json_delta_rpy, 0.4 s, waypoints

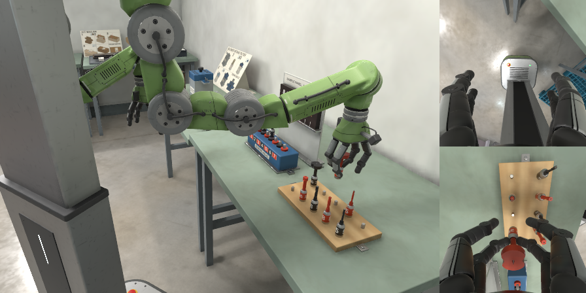R 386 -579 149, 0 0 -100, -78 62 -1, 45, tips 18 -31 147, 18 30 147, -18 13 142, -18 -12 142. L 306 83 167, 0 0 -100, 0 -100 0, 126, tips 18 74 147, 18 -74 147, -18 -74 147, -18 74 147. Base. Camera -438 -663 588, 77 46 -44, 52 -86 0

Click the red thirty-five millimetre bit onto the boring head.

{"right": {"position": {"x": 52.9, "y": 74.0, "z": 15.6}, "rotation": {"roll": 0.3, "pitch": 0.3, "yaw": 0.0}, "index": {"index_x": 0.0, "index_y": 0.3, "index_z": 0.1}, "middle": {"middle_x": 0.0, "middle_y": -14.0, "middle_z": -6.9}, "ring": {"ring_x": 0.0, "ring_y": 13.9, "ring_z": -6.9}}, "left": {"position": {"x": 0.6, "y": 0.1, "z": -0.1}, "rotation": {"roll": -0.1, "pitch": 0.0, "yaw": 0.0}}}
